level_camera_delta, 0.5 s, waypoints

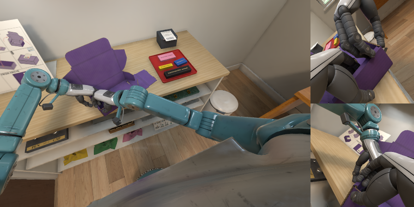R -241 461 272, -47 88 -1, -76 -40 51, 22, tips 16 28 124, 22 66 125, 4 66 125. L -293 497 317, 8 100 -2, -90 6 -44, 30, tips 15 -24 124, 21 -69 125, 4 -69 125. Base. Camera 529, 0 84 54, 100 0 0

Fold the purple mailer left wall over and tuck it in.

R504512500498500495499t500501500i499499500m500500500 L498504502503466506493t500494499i500504500m500500500 B500500500
